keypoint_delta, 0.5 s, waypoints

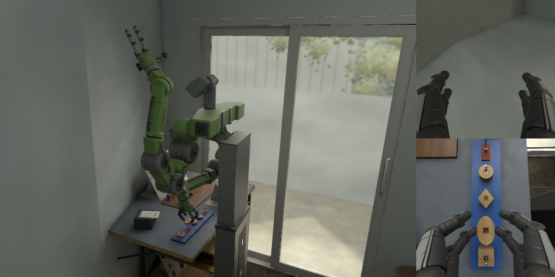R -98 1006 1737, 16 92 36, 91 0 -42, 49, tips 18 -33 146, 18 32 147, -18 24 150, -18 -23 150. L -309 2 1463, -49 -68 54, 5 60 80, 126, tips 18 74 147, 18 -74 147, -18 -74 147, -18 74 147. Base. Camera 1099, 0 28 96, 100 -2 0

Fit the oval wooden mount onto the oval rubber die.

R500501500498500500506499495i500501500m500487497r500513497 L501500500499500501500500501i500500500m500500500r500500500 B500500500
